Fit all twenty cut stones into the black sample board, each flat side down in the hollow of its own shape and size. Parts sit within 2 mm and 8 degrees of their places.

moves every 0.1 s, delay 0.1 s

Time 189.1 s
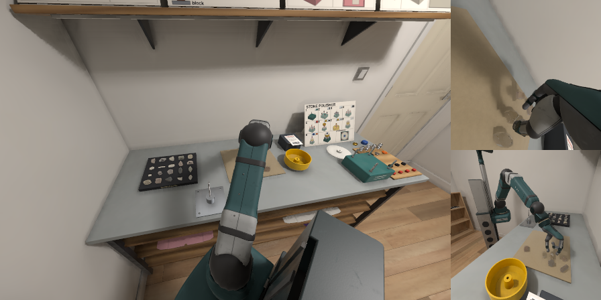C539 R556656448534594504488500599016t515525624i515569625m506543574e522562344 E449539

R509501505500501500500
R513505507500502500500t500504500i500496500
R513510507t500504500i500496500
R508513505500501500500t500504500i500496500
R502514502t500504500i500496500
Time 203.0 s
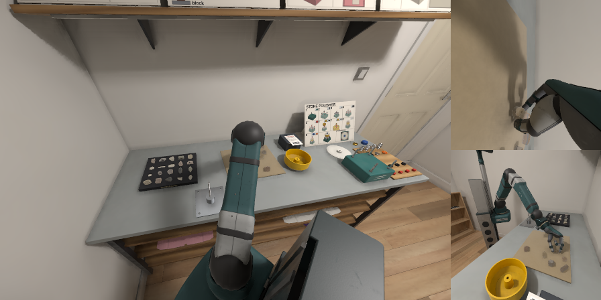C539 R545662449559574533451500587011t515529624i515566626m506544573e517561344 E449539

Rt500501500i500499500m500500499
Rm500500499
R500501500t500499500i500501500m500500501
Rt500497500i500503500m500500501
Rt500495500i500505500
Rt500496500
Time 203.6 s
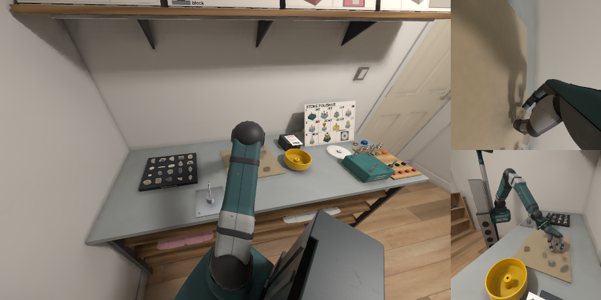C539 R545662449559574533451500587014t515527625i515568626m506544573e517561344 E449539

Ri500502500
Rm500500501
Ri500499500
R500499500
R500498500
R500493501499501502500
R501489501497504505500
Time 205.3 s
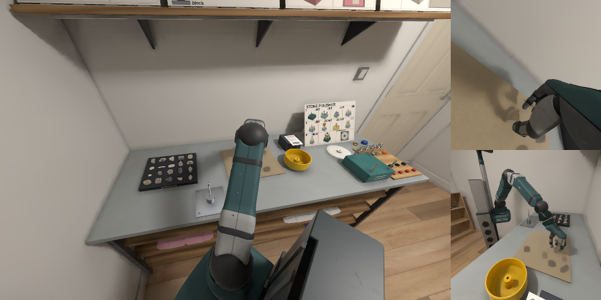C539 R545657449511599499512500599018t515524625i515571626m506544574e520563345 E449539

R503500498506525517500
R503500497507524517500
R502500496509524516500
R502501496511523516500
R502502496513522516500
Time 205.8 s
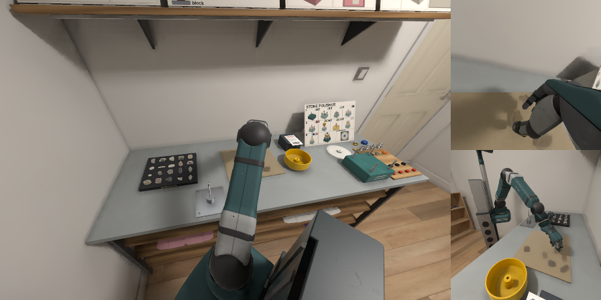C539 R545657448481597513556500583018t515524625i515571626m506544574e521561343 E449539

R501503495515521516500
R501504494517520515500
R501504494519518515500
R500505495520515513500
R500508495519512512500
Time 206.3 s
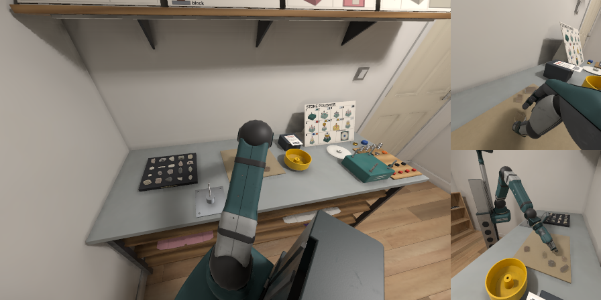C539 R545658447466576555585500553018t515524625i515571626m506544574e521559341 E449539

R500511497513508508500
R500512498507504504500
R500508500
R500503500501500500500
R500500500501500500500
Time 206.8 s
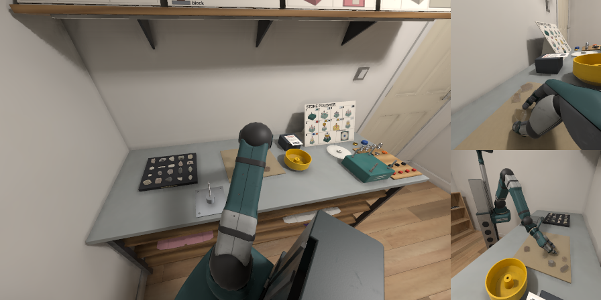C539 R545662446465562570590500544018t515524625i515571626m506544574e522562344 E449539

hold
hold
Rt500506500i500492500
hold
R500501500i500492499
Rt500501500
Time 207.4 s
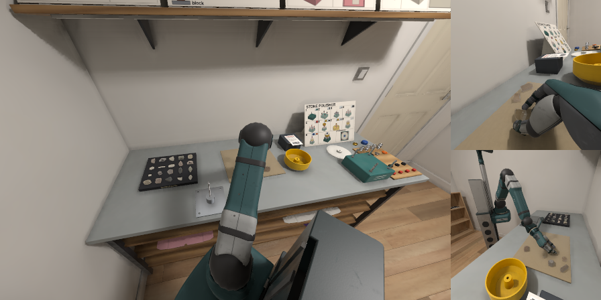C539 R545662446465561571590500544012t515527625i515565626m506544574e522562344 E449539

R500500500499500500500t500503499i500495499m500500499
R500499501494497497500m500500498
R500498501489495494500
R500498502487493493500m500500498
R500498502487492492500
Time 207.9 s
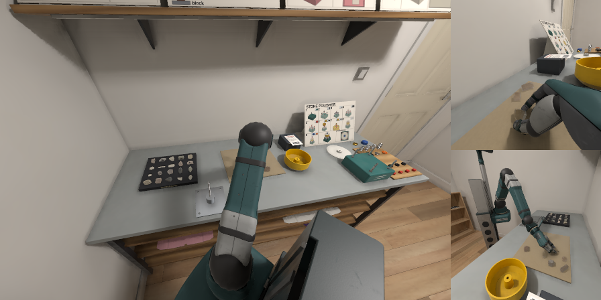C539 R545662446465571562587500549012t515527625i515564626m506544572e522561342 E449539

R500498503488491492500
R500498503489491492500
R500498502489490492500
R500498502489489492500
R500499503490489492500
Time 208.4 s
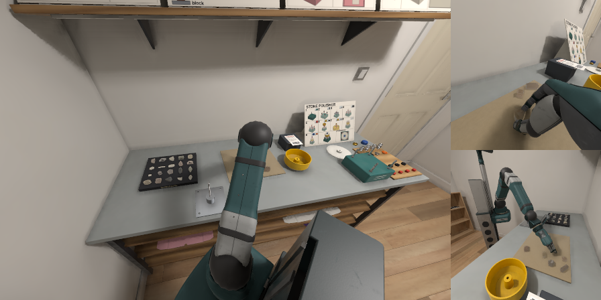C539 R545662446468586541579500562012t515527625i515564626m507544571e522560342 E449539

R500499503491489491500
R500499502492488491500
R499499502493488491500
R499499502493487491500
R499500502493487491500
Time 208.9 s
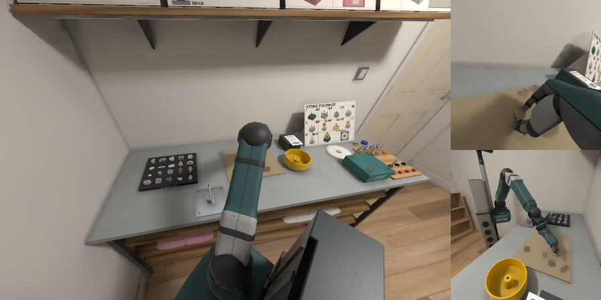C539 R545662447477596518561500579012t515527625i515564626m507544571e522562344 E449539

R499500502495488492500
R499499502496489493500
R499499501497493495500
R499500501499497498500
hold
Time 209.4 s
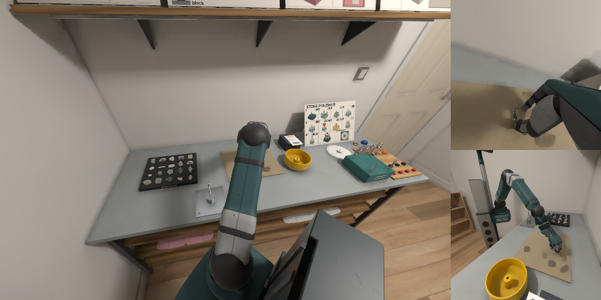C539 R546662447487599506546500589012t515527625i515564626m507544571e521563345 E449539

R500500500
R500498500t500506499i501495499
R499489499t501509498i502492498m500500497
R496480497i502491497
R482476490500498501500t501510498i501490497m500500497
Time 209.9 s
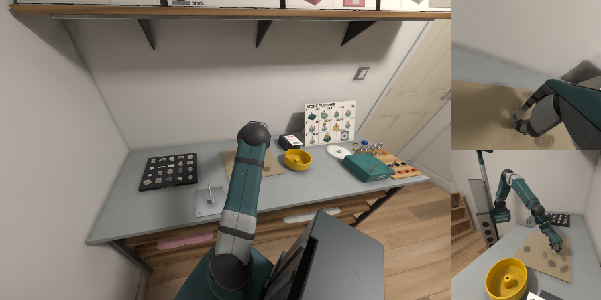C539 R545659447487599506545500589011t515527624i516563626m507544570e521561343 E449539

R466479483500497501500m500500497
R454485476501495501500m500500497
R447492473501494501500
R443498471500493502500m500500497
R442500471500493502500
